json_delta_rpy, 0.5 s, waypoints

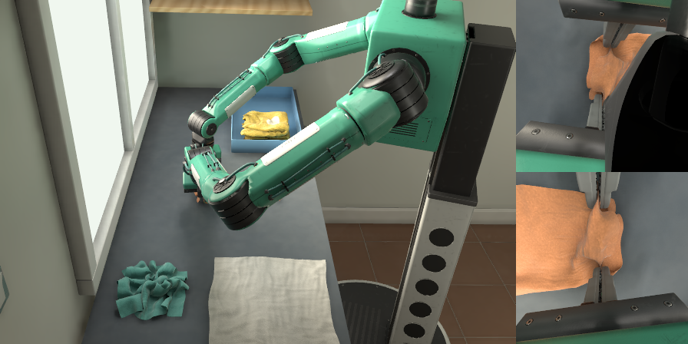R 625 -11 797, 3 1 -100, 85 52 3, 2. L 583 85 804, 14 -38 -91, -92 -39 3, 2. Base. Camera 74 1309 1782, 22 -80 -55, -96 -29 3

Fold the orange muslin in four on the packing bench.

{"right": {"position": {"x": -12.4, "y": -7.7, "z": 41.3}, "rotation": {"roll": 5.0, "pitch": -6.2, "yaw": -0.8}, "grip": 0.00}, "left": {"position": {"x": -12.6, "y": -6.4, "z": 39.9}, "rotation": {"roll": 3.5, "pitch": -7.3, "yaw": 0.5}, "grip": 0.00}, "base": {"forward": 0.1, "left": 0.0, "turn_left": 0.0}}
